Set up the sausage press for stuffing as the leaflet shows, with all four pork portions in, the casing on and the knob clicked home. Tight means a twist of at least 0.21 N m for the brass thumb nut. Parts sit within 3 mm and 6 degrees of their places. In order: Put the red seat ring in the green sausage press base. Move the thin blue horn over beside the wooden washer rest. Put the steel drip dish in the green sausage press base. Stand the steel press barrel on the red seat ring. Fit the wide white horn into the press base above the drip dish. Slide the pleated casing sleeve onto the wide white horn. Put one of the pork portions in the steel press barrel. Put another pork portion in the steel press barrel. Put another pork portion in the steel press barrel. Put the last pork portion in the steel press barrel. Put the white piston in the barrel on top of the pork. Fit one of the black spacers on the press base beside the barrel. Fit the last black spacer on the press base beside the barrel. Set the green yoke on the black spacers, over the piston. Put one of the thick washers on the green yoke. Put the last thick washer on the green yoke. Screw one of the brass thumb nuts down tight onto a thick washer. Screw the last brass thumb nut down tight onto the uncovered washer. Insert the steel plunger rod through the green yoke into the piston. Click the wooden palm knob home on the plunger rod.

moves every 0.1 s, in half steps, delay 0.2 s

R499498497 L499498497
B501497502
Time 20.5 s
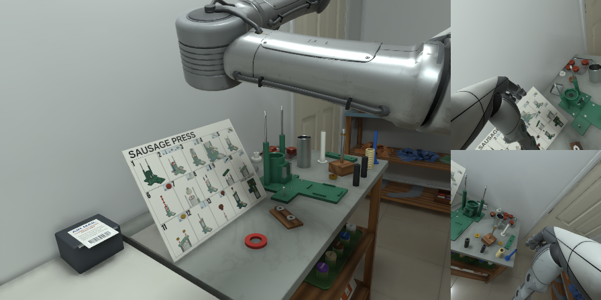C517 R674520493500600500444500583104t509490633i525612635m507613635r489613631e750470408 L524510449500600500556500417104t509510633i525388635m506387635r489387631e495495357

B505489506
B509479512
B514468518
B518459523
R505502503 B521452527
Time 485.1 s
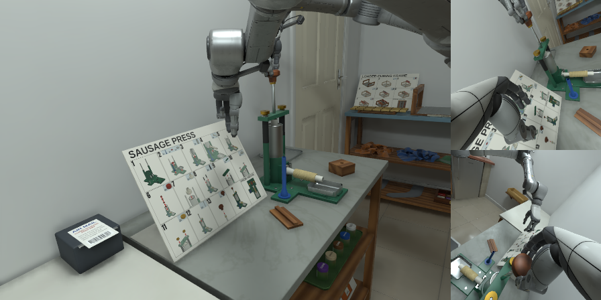C517 R539512503503600498444500417043t513519634i526579635m507579635r489545561e636463533 L502545436501600499508499400045t514480634i526418636m506419635r490457571e526468330

Rt502521496
Rt502521496
Rt502521496
Rt502521496
Rt501516497i499492498m500492498
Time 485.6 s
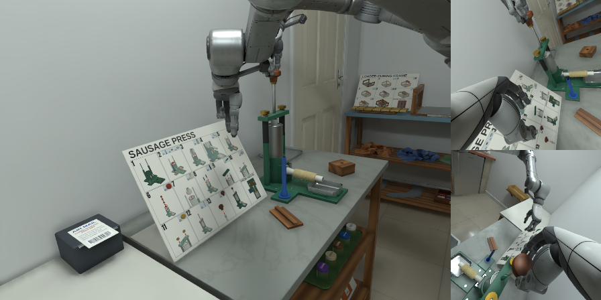C517 R540512501502600501444502417043t513519634i526579635m507579635r489546560e637462533 L502545436501600499508499400045t514480634i526418636m506419635r490457571e526468330

Rt500505500i500497500m500497500
Rt500499500i500501500m500501500
hold
Ri500501500m500501500
Rt500499500i500501500m500501500
Rt500498500i500503500m500503500
Rt499494500i500508500m500508500r500499503
Rt499492500i500511500m500510500r500499506
Rt498490500i500512500m500511500r500499507
Rt498490500i500511500m500511500r500499506
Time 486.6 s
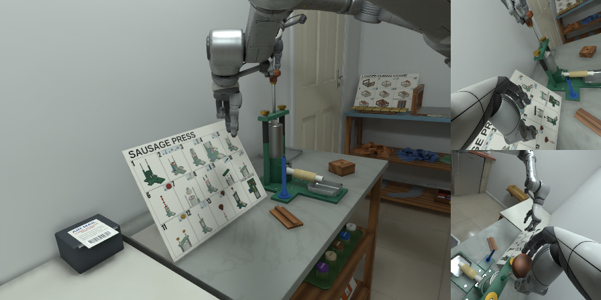C517 R540512501502600501444502417056t512514634i526585636m507586635r489546561e637462533 L502545436501600499508499400045t514480634i526418636m506419635r490457571e526468330

Rt499494500r500499505
Rr500499504
Rr500499503
hold
hold
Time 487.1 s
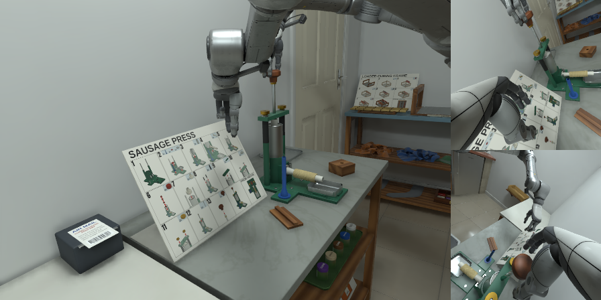C517 R540512501502600501444502417079t511503634i526598636m507598635r489544570e637462533 L502545436501600499508499400045t514480634i526418636m506419635r490457571e526468330

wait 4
R503496500
R503484500
R504470499
R504460499
R506454501502500499500e493480485
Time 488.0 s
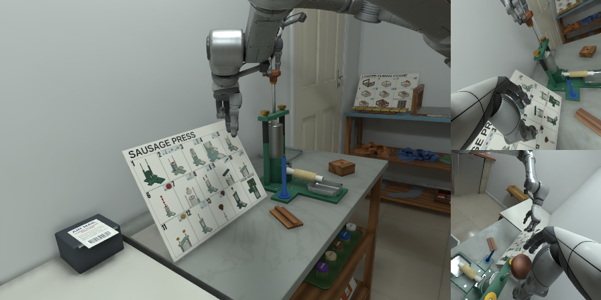C517 R540510501502600501444502417079t511503634i526598636m507598635r489543571e637462533 L502545436501600499508499400045t514480634i526418636m506419635r490457571e526468330

R515456503
R531464507
R551476516
R570486521
R580494524e565494528
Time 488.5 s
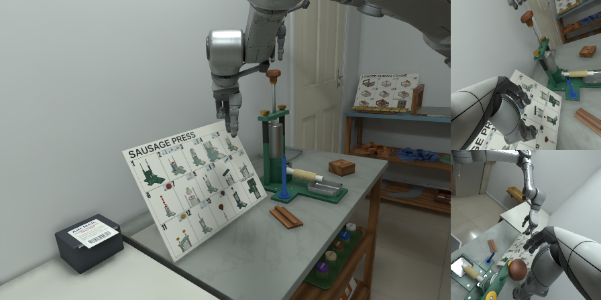C517 R544499502502600502444503417079t511503634i526598636m507598635r489543571e640457532 L502545436501600499508499400045t514480634i526418636m506419635r490457571e526468330

R581494526e568494525
R580494524e568500523
R577494524e566502519
R573494522e562504518
R567494521e557504514
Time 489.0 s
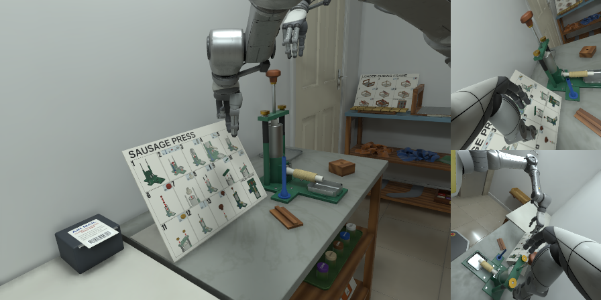C517 R564498509501600502444502417079t511503634i526598636m507598635r489543571e659455539 L502545436501600499508499400045t514480634i526418636m506419635r490457571e526469330

R555498518e543504510
R540498512
R525496506
R515496503
R511498501
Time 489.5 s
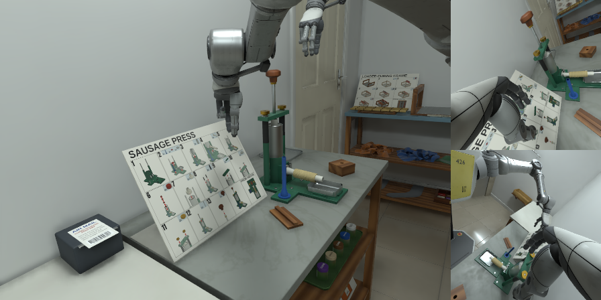C517 R578497514502600502444502417079t511503634i526598636m507598635r489543571e674455543 L502544436501600499508499400045t514480634i526418636m506419635r490457571e526468330

hold
hold
hold
hold
hold
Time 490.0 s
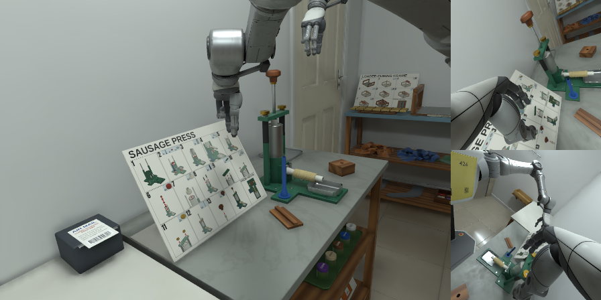C517 R580497514502600501444502417079t511503634i526598636m507598635r489543571e676455543 L502544436501600499508499400045t514480634i526418636m506419635r490457571e526468330

hold
hold
hold
hold
hold
